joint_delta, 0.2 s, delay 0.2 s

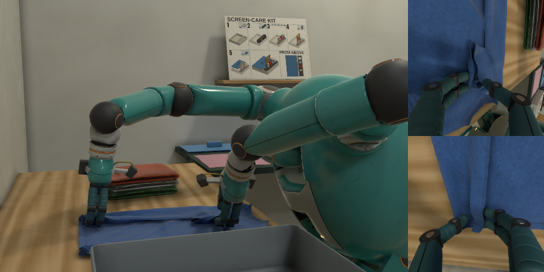R joints 126 19 -90 44 94 -84 -37, 652 25 25, 14 -11 -98, 3 99 -11, 26, tips 0 -22 145, 12 21 146, -12 21 147. L joints 122 93 -103 138 -70 34 -42, 370 113 35, 1 -62 -78, -16 -77 61, 23, tips 0 20 145, 12 -19 146, -12 -19 147. Torso joints 351. Base. Camera 711 1057 357, -30 -94 -14, -95 30 0

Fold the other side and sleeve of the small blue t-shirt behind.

R487532526528516521498500t500499500i500500500m500500500 L519504504499493544522499t500500500i500500500m500500500 B500500500
